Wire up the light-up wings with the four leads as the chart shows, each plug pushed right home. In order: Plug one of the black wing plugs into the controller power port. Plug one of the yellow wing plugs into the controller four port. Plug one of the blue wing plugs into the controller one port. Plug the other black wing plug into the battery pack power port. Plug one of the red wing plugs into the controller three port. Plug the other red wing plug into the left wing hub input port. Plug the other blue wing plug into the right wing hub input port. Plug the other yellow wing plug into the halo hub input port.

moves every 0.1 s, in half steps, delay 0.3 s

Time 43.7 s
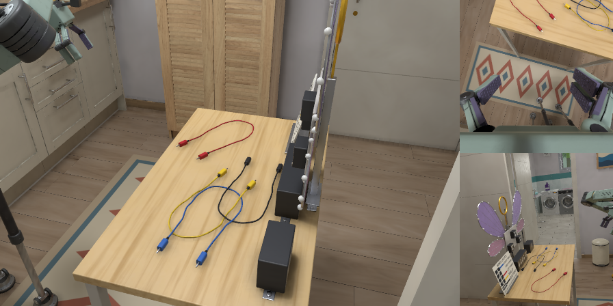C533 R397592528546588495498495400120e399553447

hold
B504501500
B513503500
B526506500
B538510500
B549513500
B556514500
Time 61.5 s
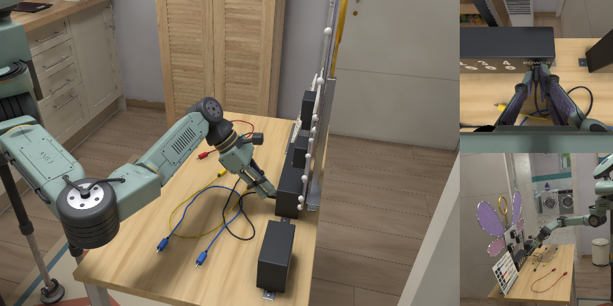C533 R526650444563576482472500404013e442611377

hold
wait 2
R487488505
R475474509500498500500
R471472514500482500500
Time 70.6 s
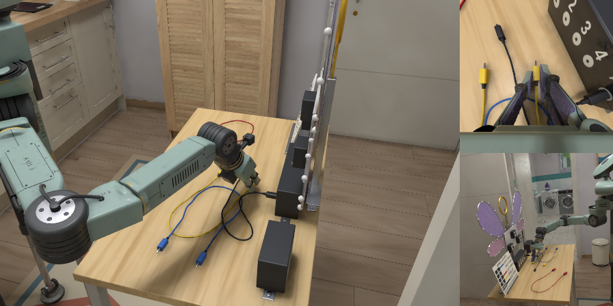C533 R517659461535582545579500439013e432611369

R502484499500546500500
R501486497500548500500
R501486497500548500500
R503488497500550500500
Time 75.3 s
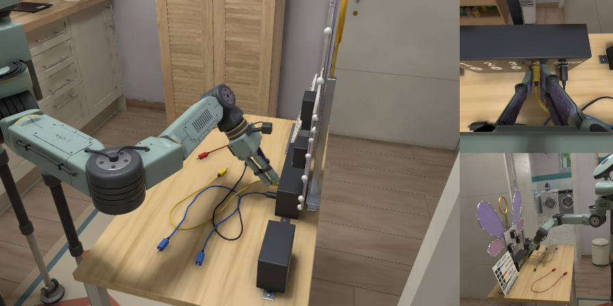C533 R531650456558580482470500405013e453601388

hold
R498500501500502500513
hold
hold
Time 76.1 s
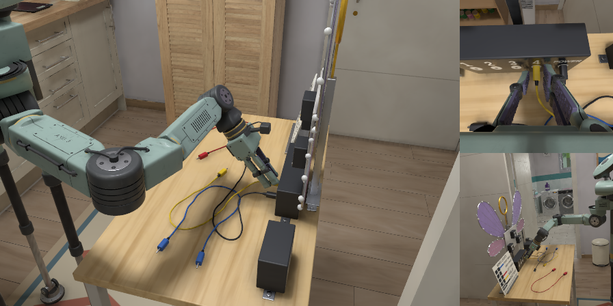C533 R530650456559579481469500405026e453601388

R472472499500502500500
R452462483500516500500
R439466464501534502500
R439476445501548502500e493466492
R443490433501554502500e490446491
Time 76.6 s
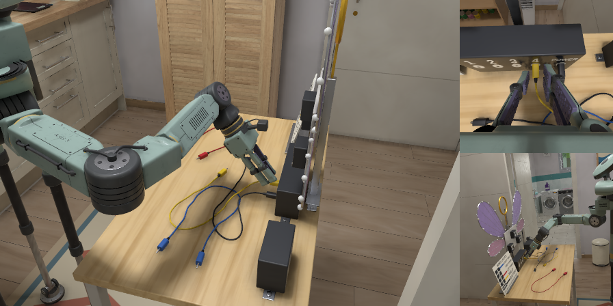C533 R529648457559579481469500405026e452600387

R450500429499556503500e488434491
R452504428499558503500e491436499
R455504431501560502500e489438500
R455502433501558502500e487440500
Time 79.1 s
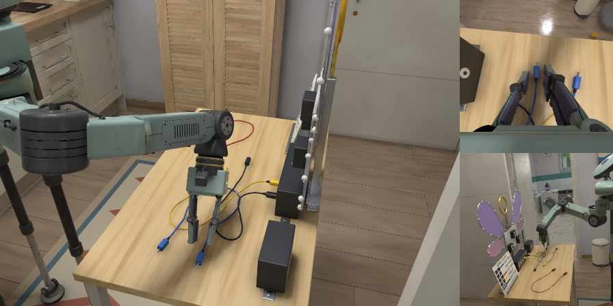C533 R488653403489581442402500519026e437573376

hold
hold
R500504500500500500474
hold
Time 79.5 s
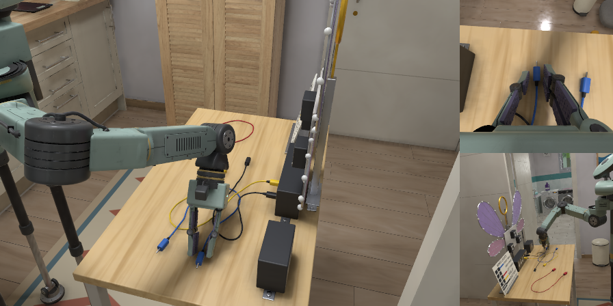C533 R487659402488581442402500521026e438577375

hold
hold
hold
hold
hold
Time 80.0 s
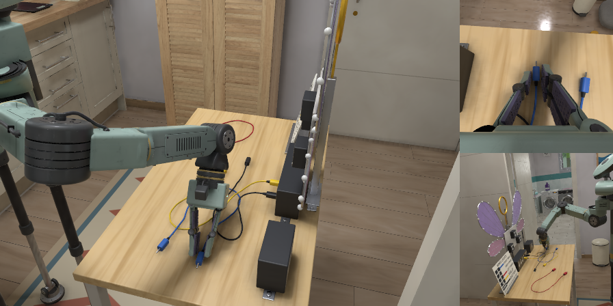C533 R487659402487581442402500521014e438577375

hold
R502486499
R503466501500498500500
R506438511500488500500
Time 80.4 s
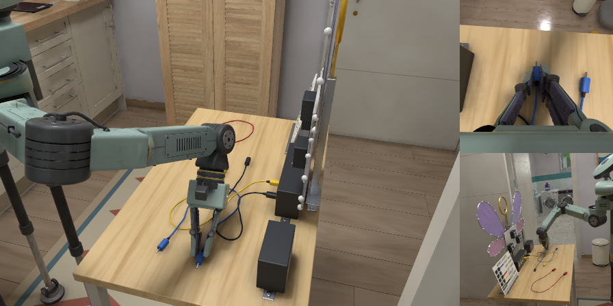C533 R487659402487581442402500521013e438577375

R509420525500478500500
R518424547500468500500
R528442569500462500500
R535466589500456500500
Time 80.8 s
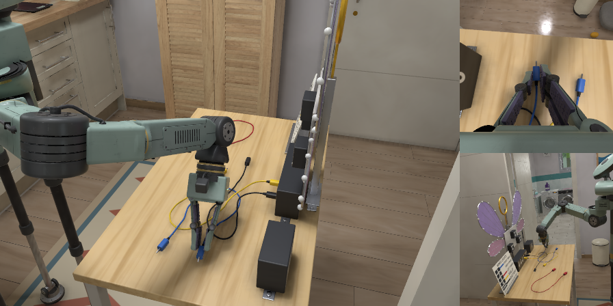C533 R488652402490581442402500517012e437573375

R538484597500454500500
R538496597500454500500
R538500597500452500500
R537502595500452500500
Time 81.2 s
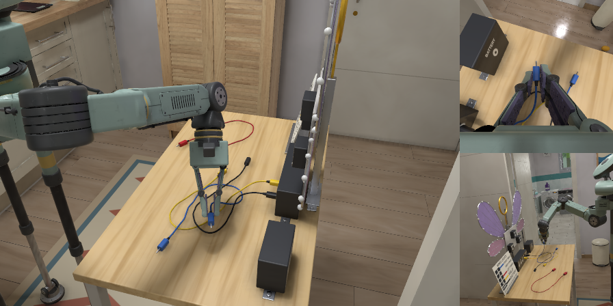C533 R492640413503581441400500495012e439565381

R535500594502452499500
R536500591502454499500
R537502593502452499500
R539504592502454499500
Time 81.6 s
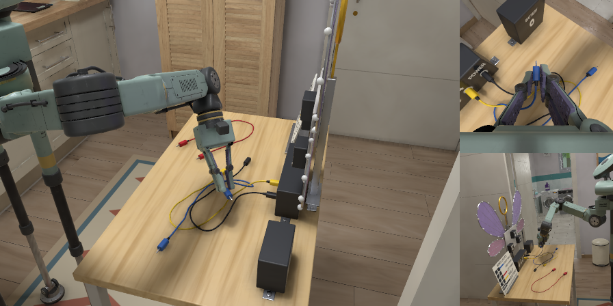C533 R501639437525581446410499457012e448565391

R541506594502454499500
R544510595500452500500
R547512594500454500500
R551516590502458499500
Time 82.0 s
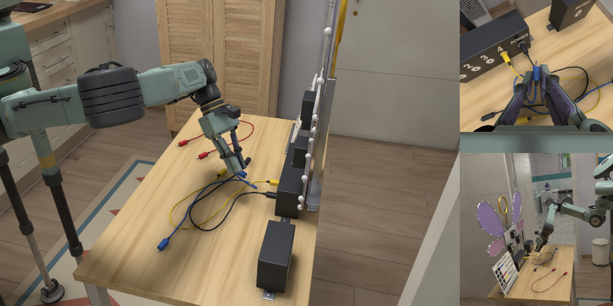C533 R509639456541581458429500429012e454566400

R553522585502460499500
R552530571502466499500
R549534549502474499500
R538532523503484497500
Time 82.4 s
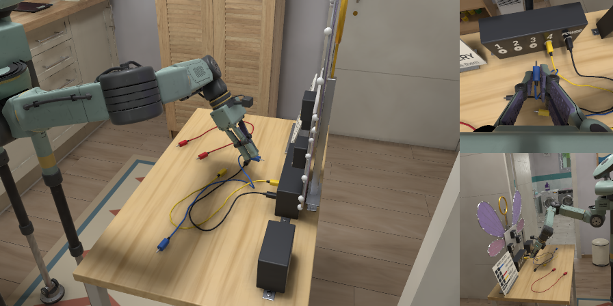C533 R518641474551581471452499412012e460570409

R525526506
R512514498
hold
hold
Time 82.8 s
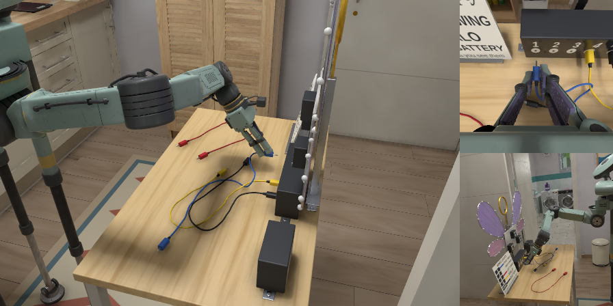C533 R529647487556581484473499404012e464576415

R501500497
hold
hold
hold
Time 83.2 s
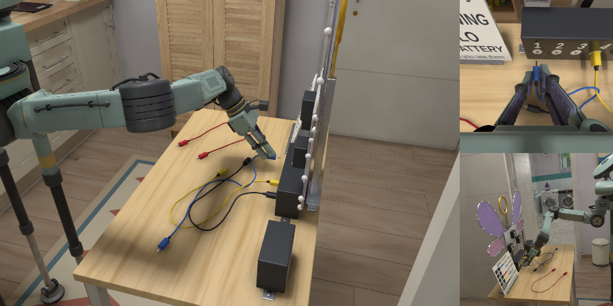C533 R531650487557581485475500403012e464577415

R502500499
R508500497
R511500496
R511500496
R511500496
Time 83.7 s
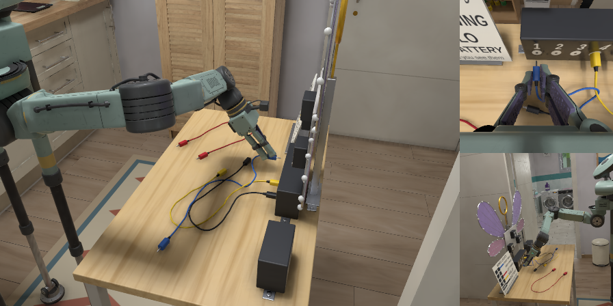C533 R531650487557581485474500403012e464578415

R511500496
R511500496
R509500497498500501500
R509500497
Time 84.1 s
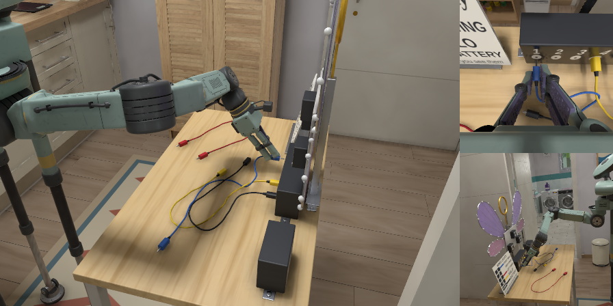C533 R534650486557581485474500403012e464578415

R511500496499500498500
R511500496500500494500
R511500496498500488500
R513500495497500484500
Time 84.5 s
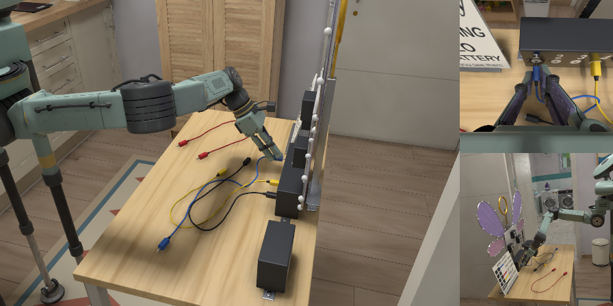C533 R536650486557581485474499403012e465578415

R513500495495500485500
R517500494496500489500
R518500492
R518500492
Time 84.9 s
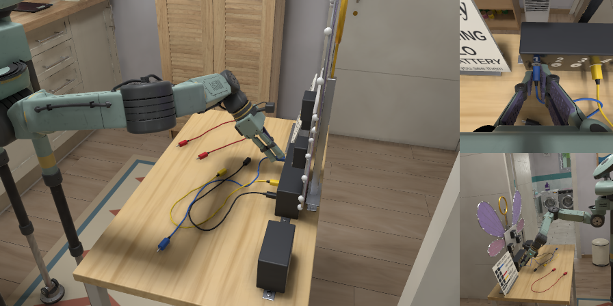C533 R537650485562577484475500403012e465578415

hold
hold
R511502494499502496500
hold
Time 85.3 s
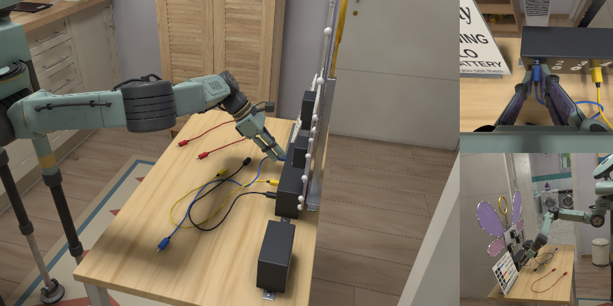C533 R538650485564575483475500403012e465578416

hold
R504502494
R499500496
hold
R499500498
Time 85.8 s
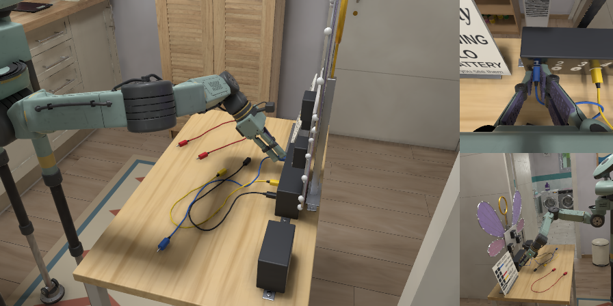C533 R538650485565574483475500403012e465579416

hold
hold
R499500498500500500513
hold
hold
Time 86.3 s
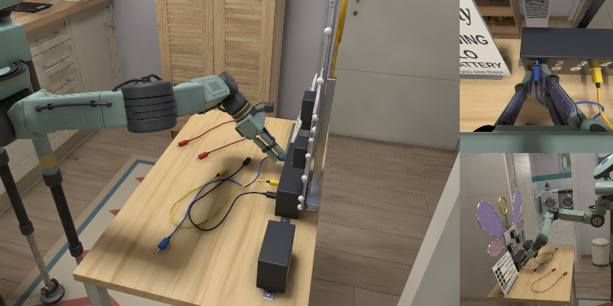C533 R538650485566573483475500403012e465578416

hold
hold
hold
hold
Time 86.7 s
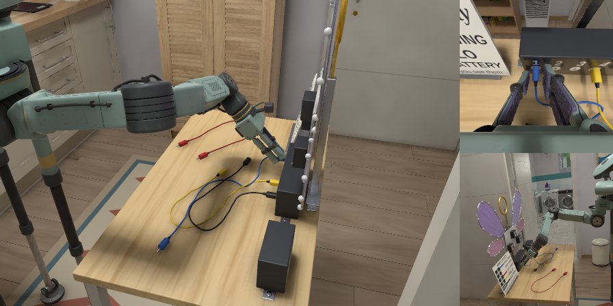C533 R538650485566574483475500403026e465578415

hold
R488488502
R476476504500498500500
R467474507500484500500
R464480506501468502500
R467488503501456504500
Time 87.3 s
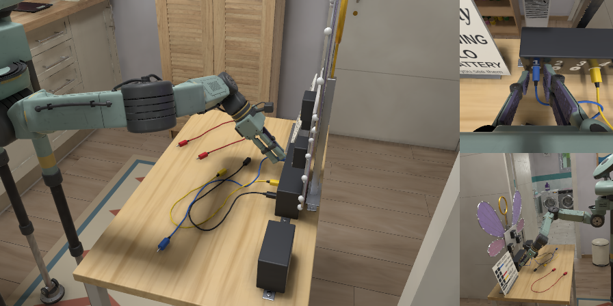C533 R537649485566574483475500403026e465578415

R471494502500450506500e467482435
R473498501499448504500e465488436
R473500501499446504500e463492437
R475504500499444504500e462494441
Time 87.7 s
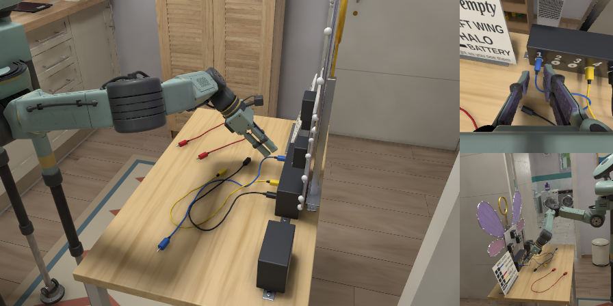C533 R530645486567574497495500400026e460574406

R477504500499444504500e464492451
R474506498499446504500e467492459
R472506499500446506500
R473508497498446505500
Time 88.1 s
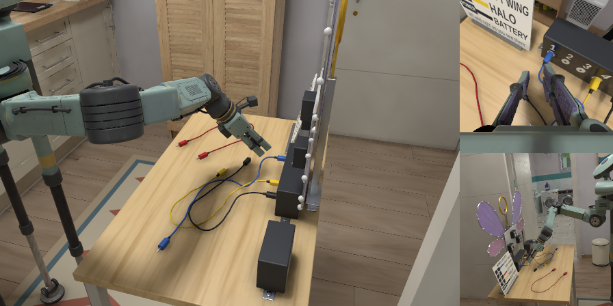C533 R524645486561576521533499406026e453571394

R475508496499446503500
R475508496499450503500
R478508497499458503500
R482508498499470503500
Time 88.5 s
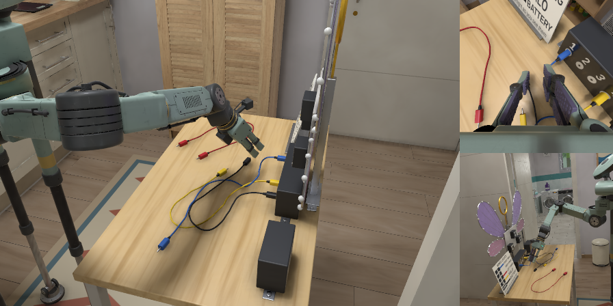C533 R519646486548578539563500423026e447570387

R487506498498480501500
R491502499500488500500
hold
hold
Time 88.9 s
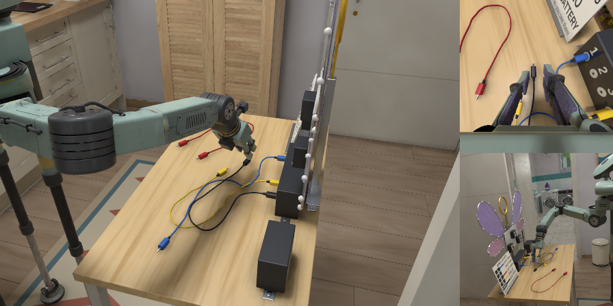C533 R514648485531580552586501449026e445577382

hold
R505514509498502501500
R508528516498504501500
R510542522498504501500
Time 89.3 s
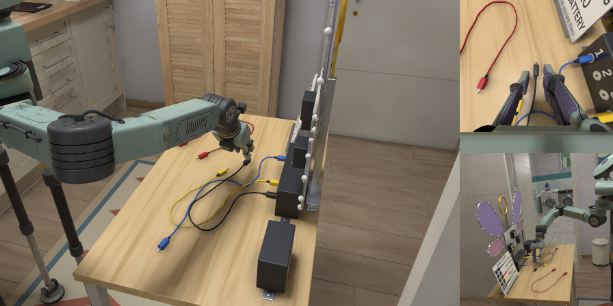C533 R513648485528579554589500454026e444579380

R508546518500506500500
R504538511
R501526504
R500514500
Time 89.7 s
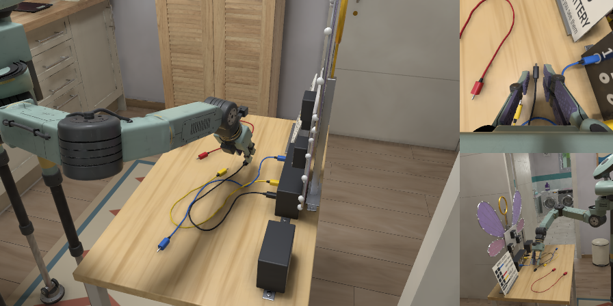C533 R514652487528580553588500452026e448580384

hold
hold
hold
hold
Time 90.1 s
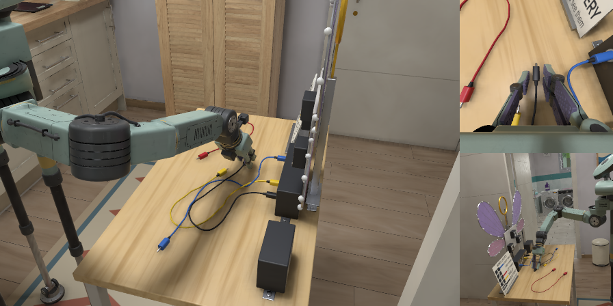C533 R515659490530580552587500450025e450582385

R500506500500500500474
hold
hold
hold
hold
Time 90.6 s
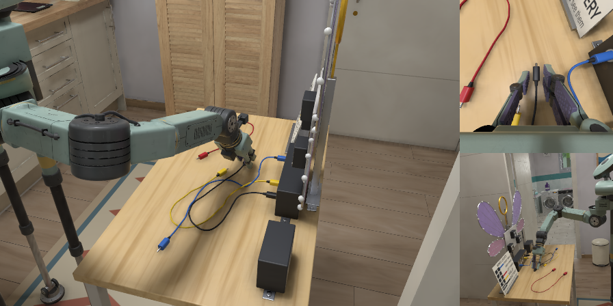C533 R515659490530580552587500450025e450582386

hold
hold
hold
R496486501
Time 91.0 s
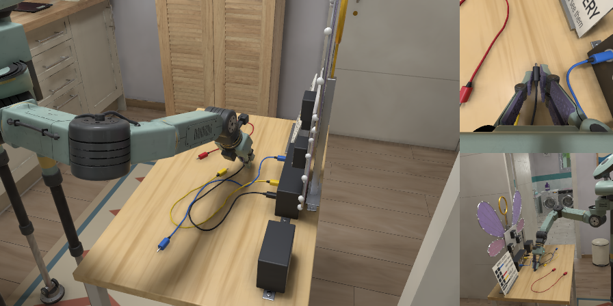C533 R515659489530580552587499450013e450582385

R496466501501502502500
R501442496500516500500
R499432485500532500500
R495436474500542500500e475442494
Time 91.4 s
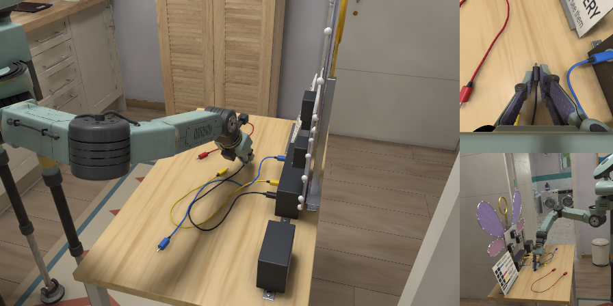C533 R515658490530580552587500450013e449582385

R493444462498548501500e474478479
R494458451500550500500e476500473
R492472446500550500500e474494473
R488486443500548500500e481512477
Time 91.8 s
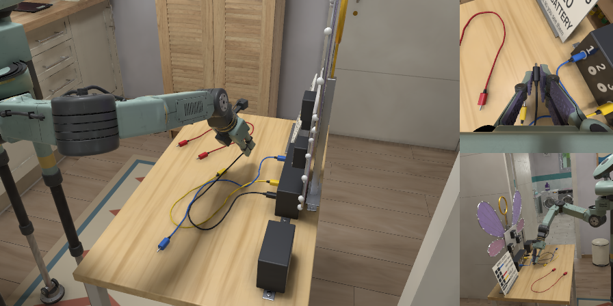C533 R514645487540580545575500434013e445570385

R489494438500550500500e484516478
R489498438500550500500e487506486
R487502439498548501500e490490495
R486502437498550501500
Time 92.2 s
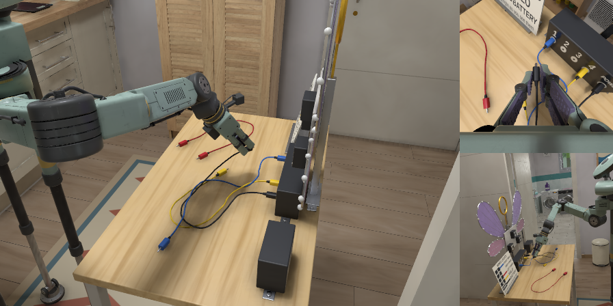C533 R512638476553580529548500412013e440570379

R488502436498550501500
R487504433498548501500
R485504427500548500500
R484504419500544500500e477508476
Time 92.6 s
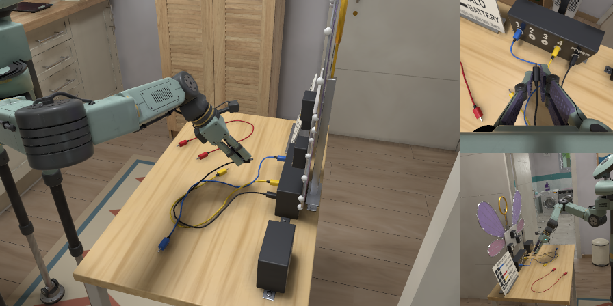C533 R510638463560580508514500401012e437570377

R484504410498534501500e466528463
R485506403499520503500e444528450
R485508397e421518443
R486512395e406506444
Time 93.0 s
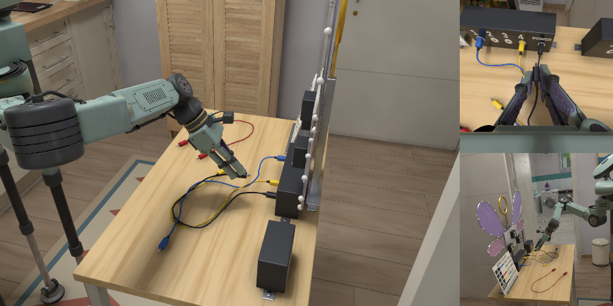C533 R507639447559580488480500402012e434570374

R491514395
R497516393
R500518396
R506526413
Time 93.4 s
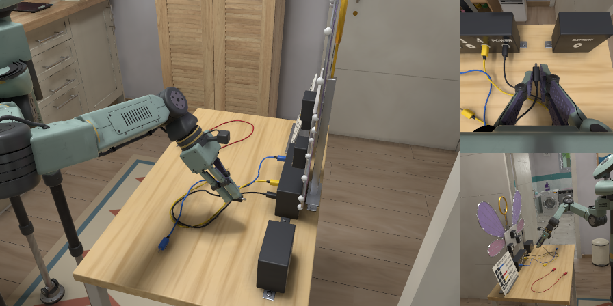C533 R504640426557580483471500404013e419574363

R513532428
R518530455
R517526477
R511514494
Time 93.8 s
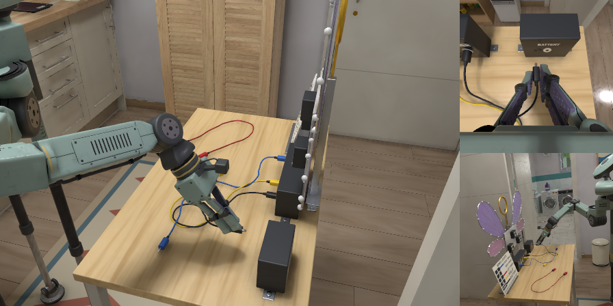C533 R503645405557580483471500404013e403577356

hold
hold
R498500501
R500500500
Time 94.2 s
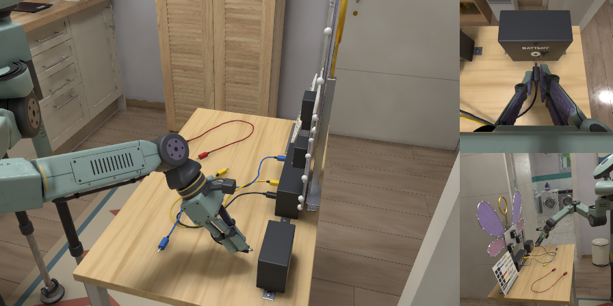C533 R507650398557580482471499404013e402581355

R504500499
R508500497
R510502499501500497500
R510502499
R509500497
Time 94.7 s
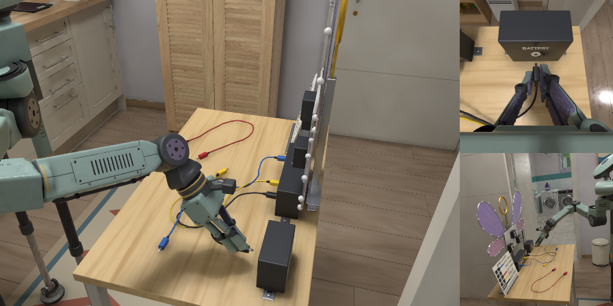C533 R507650398557580482471499404013e402581355

R511500496
R511500496e508492504
R509500497e508492504
R509498497
